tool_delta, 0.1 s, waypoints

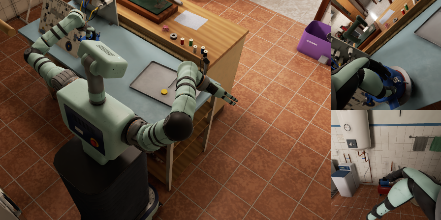R 258 958 838, 58 71 40, 59 -2 -81, 81, tips 13 -10 103, 18 89 104, 3 90 105. L -414 1176 1421, -9 98 -16, -44 -18 -88, 25, tips 13 -20 105, 20 -58 106, 6 -58 105. Base. Camera 1438, 1 79 62, 100 -1 0

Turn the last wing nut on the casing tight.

R500500501500500500500i500500500 L500501500501505473501t500500500i500500500m500500500 B500500500
